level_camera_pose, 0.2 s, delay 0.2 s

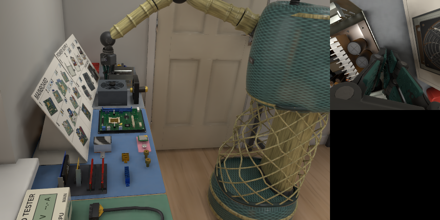R -295 607 1581, 1 100 0, -88 1 48, 8. Base. Camera 638, 3 45 89, 100 -7 0
R426652645501600500412501548008 B500500500

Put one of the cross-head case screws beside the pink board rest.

R426650645501600500412501547000
